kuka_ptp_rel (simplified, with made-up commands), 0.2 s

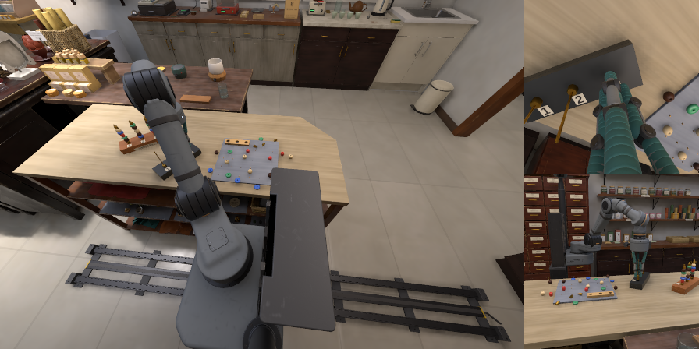R joints 54 3 31 85 -21 74 -68, 370 -469 72, 0 -1 -100, -17 -98 0, 14. Torso joints 677. Camera -53 96 661, 6 -59 -81, -100 -10 0

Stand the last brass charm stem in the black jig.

PTP_REL {A1 -0.09, A2 0.13, A3 0.26, A4 0.69, A5 0.41, A6 -1.18, A7 0.36}
GRIP(7.7)
